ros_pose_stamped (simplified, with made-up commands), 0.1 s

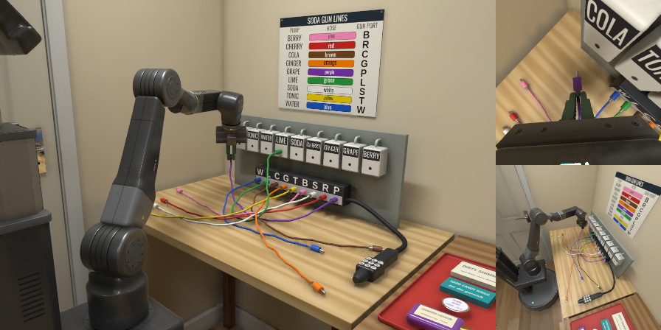R 671 236 160, 25 28 -93, 74 -67 0, 8. Base. Camera -368 -861 501, 70 68 -24, 70 -72 1
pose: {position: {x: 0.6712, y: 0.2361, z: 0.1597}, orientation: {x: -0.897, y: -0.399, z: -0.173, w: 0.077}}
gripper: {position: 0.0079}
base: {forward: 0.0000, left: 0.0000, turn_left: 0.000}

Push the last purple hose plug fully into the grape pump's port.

pose: {position: {x: 0.6693, y: 0.2029, z: 0.1892}, orientation: {x: -0.912, y: -0.364, z: -0.175, w: 0.070}}
gripper: {position: 0.0004}
